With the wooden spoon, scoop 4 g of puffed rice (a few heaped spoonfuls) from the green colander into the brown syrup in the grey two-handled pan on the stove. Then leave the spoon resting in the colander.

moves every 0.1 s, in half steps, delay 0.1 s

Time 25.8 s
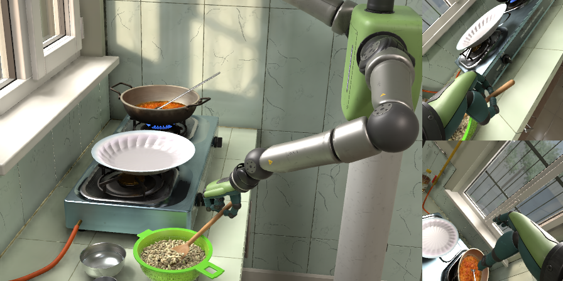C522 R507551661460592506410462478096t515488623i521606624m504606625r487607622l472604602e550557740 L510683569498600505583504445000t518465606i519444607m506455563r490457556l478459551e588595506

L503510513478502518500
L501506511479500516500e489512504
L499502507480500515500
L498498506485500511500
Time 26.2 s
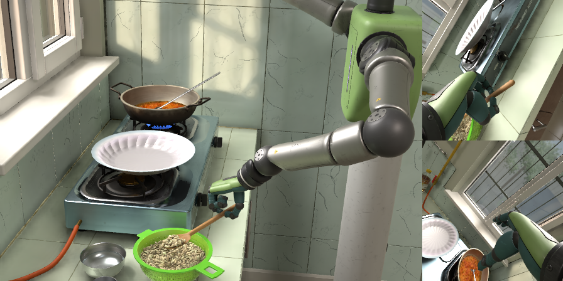C522 R507551661460592506410462478096t515488623i521606624m504606625r487607622l472604602e550557740 L511685571484598487582506444000t518465606i519444607m506455563r490457556l478459551e587598506

L500500503489500507500
L499500502
hold
Li505520484
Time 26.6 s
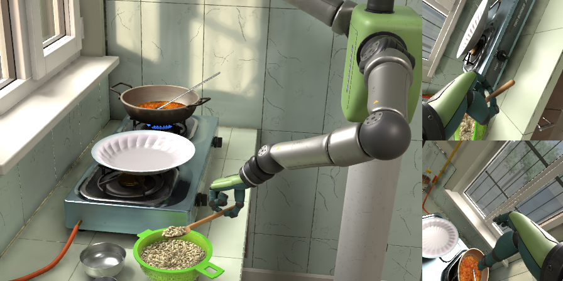C522 R507551661460592506410462478096t515488623i521606624m504606625r487607622l472604602e550557740 L510685572479596481582506443000t518465606i519444607m506455563r490457556l478459551e586600507

hold
hold
hold
hold
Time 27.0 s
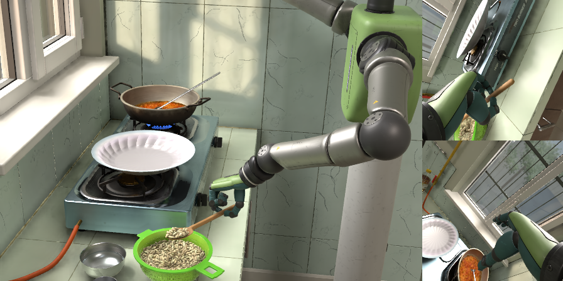C522 R507551661460592506410462478096t515488623i521606624m504606625r487607622l472604602e550557740 L510685572480596481582506443000t518465606i519444607m506455563r490457556l478459551e586600507

hold
hold
hold
hold
